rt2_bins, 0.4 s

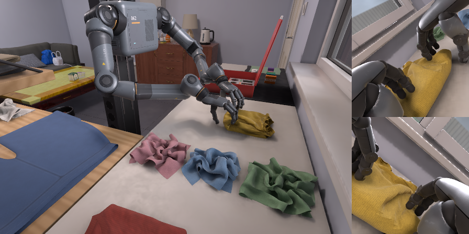R 642 -103 795, 37 2 -93, 93 7 37, 60, tips 17 9 124, 27 85 125, 6 85 125, -16 85 121. L 622 34 796, 31 -21 -93, -79 49 -38, 60, tips 17 -8 123, 27 -84 124, 6 -85 124, -16 -85 121. Base. Camera 840 -844 1199, -46 75 -47, 85 52 0

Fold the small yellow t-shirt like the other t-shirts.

0 130 131 124 128 128 128 94 128 128 128 128 128 128 128 128 128 128 128 128 130 128 126 128 128 128 96 128 128 128 128 128 128 128 128 128 128 128 128 128 128 128
